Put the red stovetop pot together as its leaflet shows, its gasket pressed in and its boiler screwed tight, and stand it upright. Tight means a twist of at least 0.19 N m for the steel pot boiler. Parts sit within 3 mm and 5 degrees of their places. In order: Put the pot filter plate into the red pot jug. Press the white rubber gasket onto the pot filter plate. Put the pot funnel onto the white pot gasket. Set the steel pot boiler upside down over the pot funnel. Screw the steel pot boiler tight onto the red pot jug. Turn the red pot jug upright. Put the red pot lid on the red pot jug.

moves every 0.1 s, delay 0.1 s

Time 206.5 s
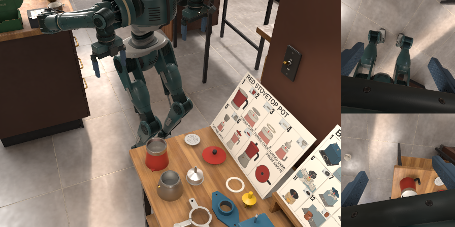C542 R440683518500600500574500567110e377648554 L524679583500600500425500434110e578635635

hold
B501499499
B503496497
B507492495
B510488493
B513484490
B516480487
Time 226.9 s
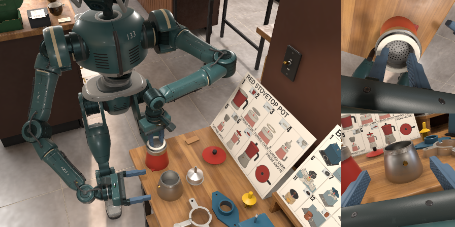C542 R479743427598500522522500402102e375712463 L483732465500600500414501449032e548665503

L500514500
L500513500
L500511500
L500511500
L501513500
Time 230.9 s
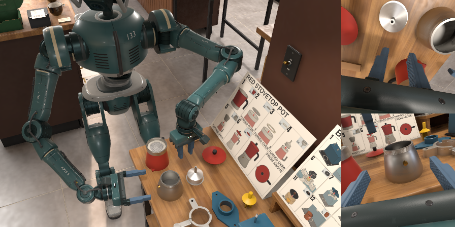C542 R479743427598500522522500402102e375712463 L515732448500600500414500449032e555666511

L518518491
L508511495
hold
L500500500
hold
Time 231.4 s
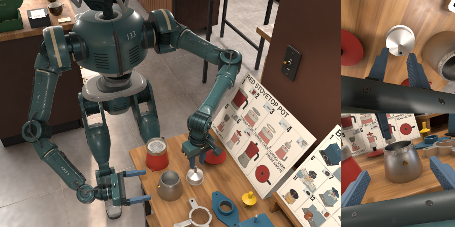C542 R479743427598500522522500402102e375712463 L521739444500600500414500449032e554668511

L500501500
L498508498
L497516497
L498517498
L500513500
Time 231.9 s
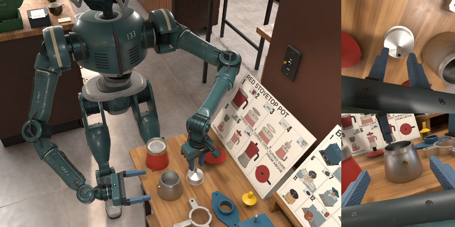C542 R479743427598500522522500402102e375712463 L520743443500600500414500449032e553671509

L500506500
hold
hold
L500500500500500500468
hold
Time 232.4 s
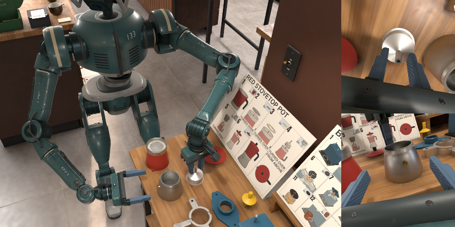C542 R479743427598500522522500402102e375712463 L520745443500600500414500449031e553672509

hold
hold
hold
hold
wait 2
L499495500
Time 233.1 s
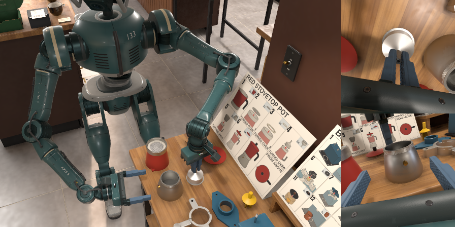C542 R479743427598500522522500402102e375712463 L521745443500600500414500449008e553672509

L499488500
L500477500
L500468500e503482501
L499463501
L496462502
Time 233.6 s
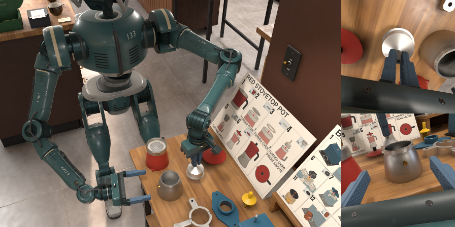C542 R479743427598500522522500402102e375712463 L520732444500600500414500449008e554665510

L488464506
L478468511
L468474518
L461480522
L457487524
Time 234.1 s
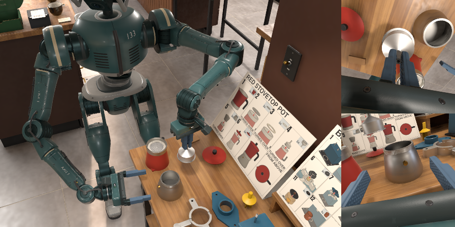C542 R479743427598500522522500402102e375712463 L507716451501600499414500449008e554658510

L455493524
L456498524e489495488
L459500523
L469501518
L481500510
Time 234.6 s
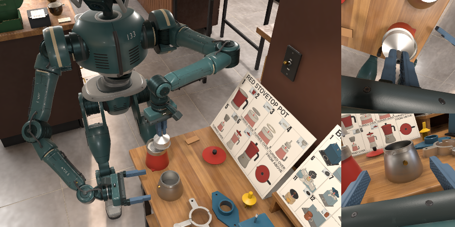C542 R479743427598500522522500402102e374712463 L486715464501600500414501449008e549656505

L491500504
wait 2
L500500500
R501500500 L500501500
R505501501 L500506501
R511503502 L500511501
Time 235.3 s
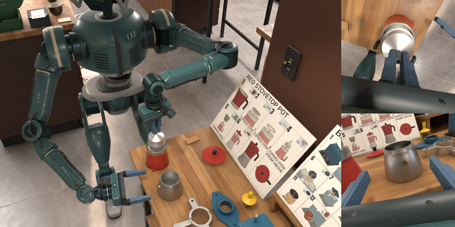C542 R479743427598500522522500402102e375713463 L483715465500600500414500449008e548656504

R520504503 L501513501
R526504504 L501513500
R530502505e525499499 L500512500
R531501506e525498499 L500511500
R530500507 L500508500
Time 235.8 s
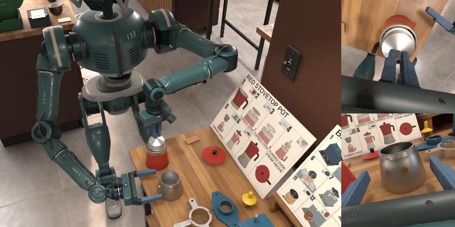C542 R492744429598500522522500402102e387713462 L483722465500600500414500449008e548660503

R528501507 L500505500
R521500504
R513500502
hold
R501500500
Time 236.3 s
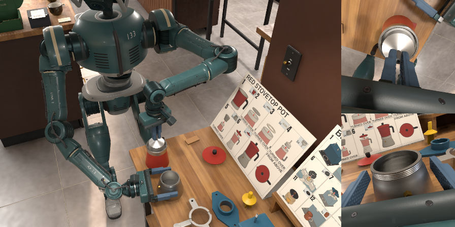C542 R503744432598500522522500402102e396713463 L484723465500600500414500449008e548660503

R500500500500500500460 L500502500500500500518
R500501500500500500460
R500501500500500500460
R500500500500500500460
R500500501500500500490
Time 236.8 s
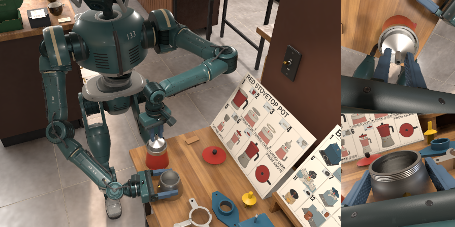C542 R503744432598500522522500402086e396713463 L484724465500600500414500449026e548660503

R500500501500500500490
R500500500500500500490
hold
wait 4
R500493500 L500488500500500500540
R500484499501500500500 L497475500500498500540
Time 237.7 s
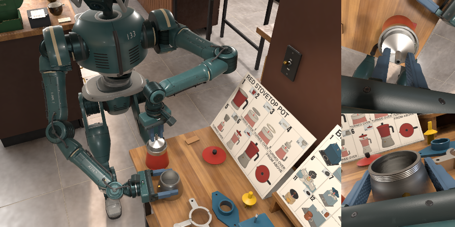C542 R503744432598500521521500402086e395713463 L484722465500600500414500449028e548659503

R501473499506500501500 L487467500500489500540
R501467499514499503500 L474466500500477501540
R501468499527499506500 L464468498500467501540
R500472499538498509500 L457471498500461500540e468478478
R500474499544498510500 L455474499500459500540
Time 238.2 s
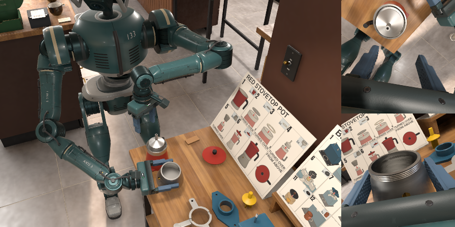C542 R504729432597501523521538410086e389706457 L469705465500600500445500416073e538650496

R501473500546498511500 L457475499500458500537
R500475502546498513500e495474484 L464479499500456501500
R499477504545497514500e496472484 L472484499500455501500
R497480506545496515500e497473486 L483490499500454501500
R497483510544494516500 L491495500500453500500
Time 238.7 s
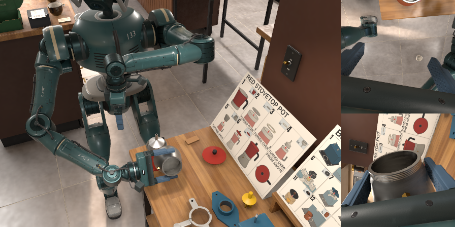C542 R503717433595502530507596472086e386693449 L452695465500600500524500403110e523640490

R496484512544494517500 L497498500500452500500
R495485514544493518500 L499500500499452500500
R494485514544493518500 L500500500499451500500
R494485515543492518500 L500500500500451501500e499488504
R493486519541492519500 L500500500500452501500
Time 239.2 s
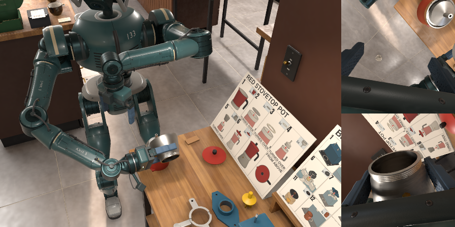C542 R500709440590503544473583549086e386681445 L451694465500600500591500459110e522635491

R491488524539491519500e500480495 L500499500500451500500
R487492533536491519500 L500499501500451500500
R484496540532490520500 L500500500500452500500
R482500544528489519500 L500500500500452500500
R483504543524489517500 L500500500500452500500
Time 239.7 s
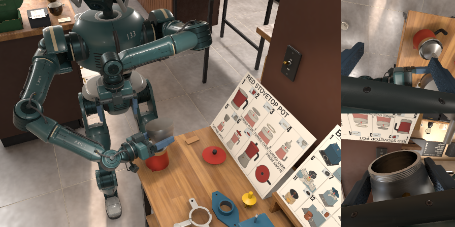C542 R493706459580500560441523578086e383673443 L451694465500600500588500547110e520629493

R486512533518492512500 L500500500500451500500
R491518521511495507500 L500499500500452501500
R496523510505497504500 L500499500500453500500
R499524503 L500500500500457500500
R500519500 L500500500500468500500
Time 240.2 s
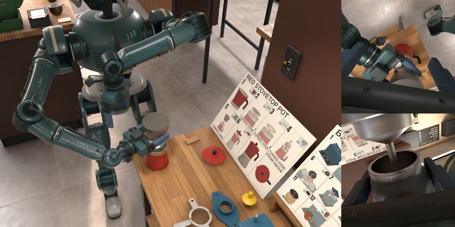C542 R489715469574499567433500574086e384677444 L451694465500600500520500598110e518623496

R500512501 L500500500500480500500
R500505500 L500500501500491500500
hold
R500500500 L500500500
hold
hold
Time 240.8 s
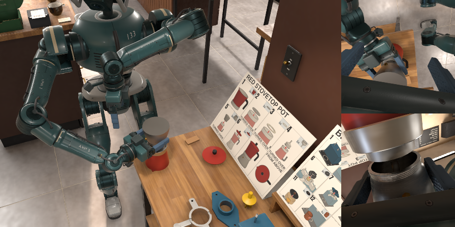C542 R489719469574499567433500574086e385679444 L451694465500600500502500600110e517621496

hold
R500501500 L505502500500499500500
R500503500501500500500e503500500 L512505501500497500500
R500507500 L524509501500495500500
R500509500 L534512501500493500500
R500510500 L540515501500492500500
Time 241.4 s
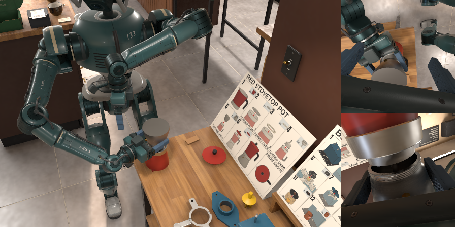C542 R488721469574498567433499574086e386681445 L458697465500600500497500600110e525622499

R500510500 L541516502500491500500e529503515
R501509500 L538518502500492500500e525504514
R500509500 L533518501500493500500
R500507501 L526518501500494500500
R500504500 L520517501500495500500
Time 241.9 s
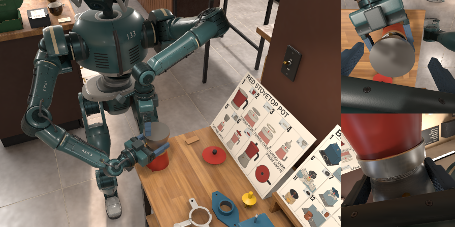C542 R489727469574498567433499574086e388684446 L478706465500600500482500598110e538626505

L513513501500496500500
L508508500
L504503499500499499500
hold
hold
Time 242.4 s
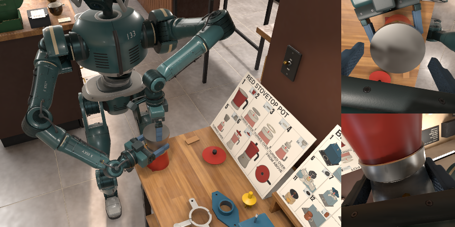C542 R489727469574498567433500574086e388684446 L484711465500600500477500597110e540627506

R500501500500500500518
hold
hold
hold
R500501500
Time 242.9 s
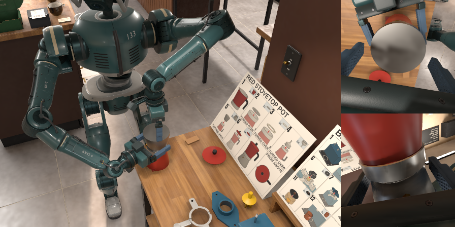C542 R489727469574498567433499574104e388684446 L484711465500600500477500597110e540627506

R500504500499500501500
R499509500498500501500
R499514499497500502500
R499517499497500503500
R499514499498500503500
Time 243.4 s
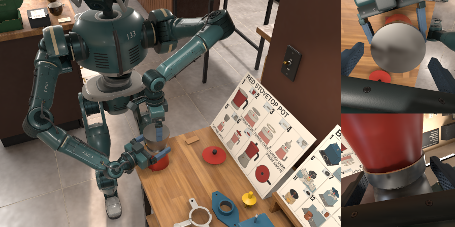C542 R488731469574502567433500574104e389686446 L484711465500600500477500597110e540627506

R499510499498500502500
R500505499
hold
hold
R500499500500500500460
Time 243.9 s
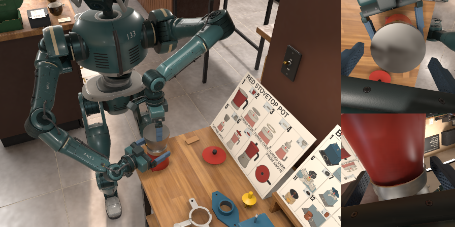C542 R488735469574505567433500574104e389686446 L484711465500600500477500597110e540627506

R500499500500500500460
R500500499500500500460
R500500499500500500460
R500500500500500500460
R500500500500500500490
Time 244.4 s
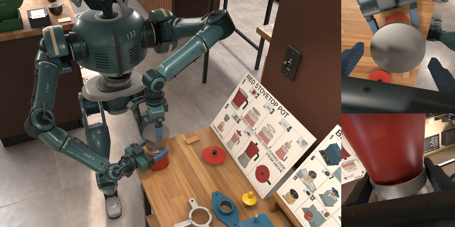C542 R488735469574505567433500574081e389686446 L484711465500600500477500597110e540627506

R500500500500500500490
R500500500500500500490
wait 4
L501506501
L501513501
L501518500
L500519500
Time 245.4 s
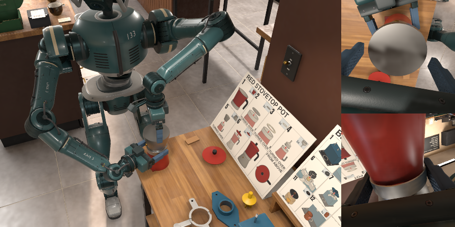C542 R488735469574505567433500574081e389686446 L484716465500600500477500597110e540630505

L500515500
L500510500
hold
hold
hold
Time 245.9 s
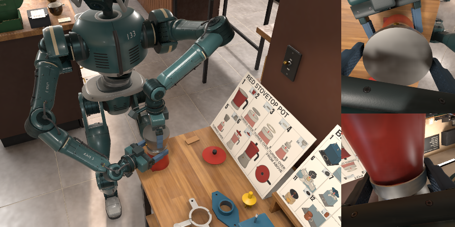C542 R488735469574505567433500574081e389686446 L484721465500600500477500597110e540632503

L500500500500500500460
L500500500500500500460
L500500500500500500460
L500500500500500500460
L500500500500500500490
L500500500500500500490
L500500500500500500490
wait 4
L500500500500514500505
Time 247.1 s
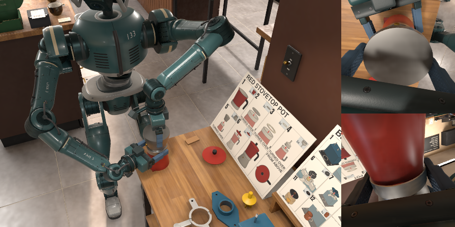C542 R488735469574505567433500574081e389686446 L484721465500600500477500597101e540632503

L500500500500528500500
L500500500500540500500
L500500500500549500500
L500500500500553500500
L500500500500553500500e504505501
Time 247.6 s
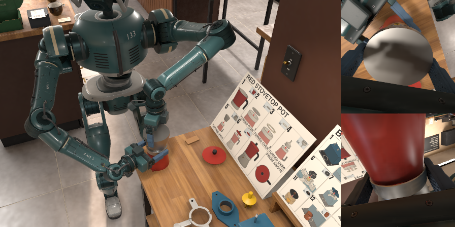C542 R488735469574505567433500574081e389686446 L484721465500600500551500586101e542636503

L500500500500553500500
L500500501500553499500
L500500501500553499500
L500501501500553499500
L501501500500553499500e502505500
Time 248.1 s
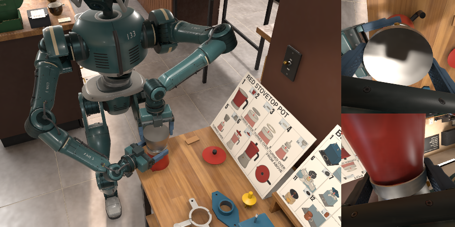C542 R488735469574505567433501574081e389686446 L484721465500600500600500505101e544640503

L501501500500554499500
L501501500500553499500
L501501501500553499500
L501501501500553499500e501502500
L501501500500553499500
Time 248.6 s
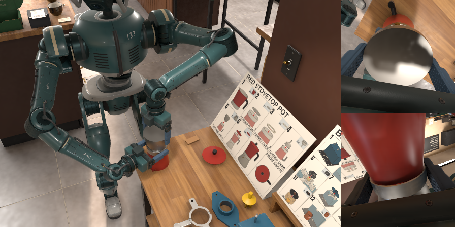C542 R488735469574505567433501574081e389686446 L484721465499600500558501419101e545643504

L500501500500554499500
L500501500499553499500
L501501500499553500500
L501501500499553500500e500502500
L500501500500553500500
